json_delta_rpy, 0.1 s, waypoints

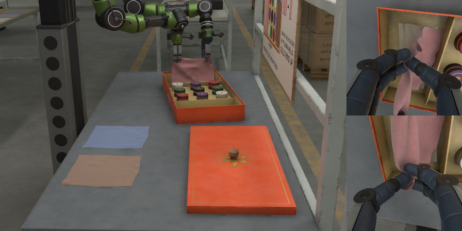R 403 172 954, -4 16 -99, 24 -96 -16, 0, tips 0 1 143, 12 8 147, -12 13 143. L 549 208 953, -3 16 -99, 24 -96 -16, 0, tips 0 9 145, 12 0 146, -12 0 147. Base. Camera 672 -2089 1480, -12 93 -34, 99 12 -2

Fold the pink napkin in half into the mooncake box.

{"right": {"position": {"x": 4.0, "y": -15.6, "z": 24.6}, "rotation": {"roll": -1.8, "pitch": -0.3, "yaw": 0.0}, "thumb": {"thumb_x": 0.0, "thumb_y": 18.9, "thumb_z": -12.6}, "index": {"index_x": 0.0, "index_y": -23.1, "index_z": -11.4}, "middle": {"middle_x": 0.0, "middle_y": -7.7, "middle_z": -3.1}}, "left": {"position": {"x": 4.2, "y": -15.5, "z": 24.7}, "rotation": {"roll": -1.6, "pitch": -0.3, "yaw": 0.0}, "thumb": {"thumb_x": 0.0, "thumb_y": -24.9, "thumb_z": -14.4}, "index": {"index_x": 0.0, "index_y": 18.8, "index_z": -10.5}, "middle": {"middle_x": 0.0, "middle_y": 20.0, "middle_z": -11.2}}, "base": {"forward": 0.0, "left": 0.1, "turn_left": 0.0}}
